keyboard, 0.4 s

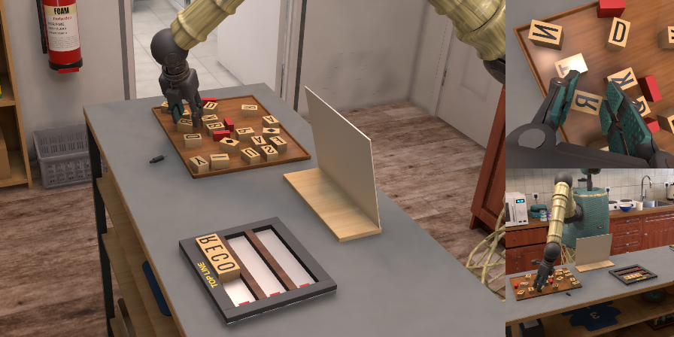R -137 705 1466, 13 91 40, 95 0 -30, 41. Base. Camera 752, 2 51 86, 100 -4 0

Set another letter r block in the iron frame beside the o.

> d3 r30 s8 q1 x10
